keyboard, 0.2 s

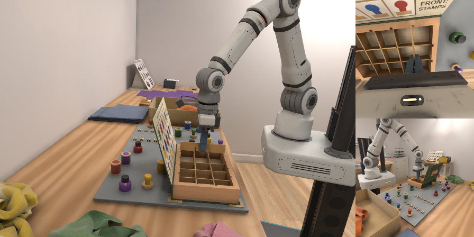R 106 321 761, 0 100 0, 4 0 100, 2. Camera 402, 2 29 96, 100 -7 0

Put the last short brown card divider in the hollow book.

> f1 x2
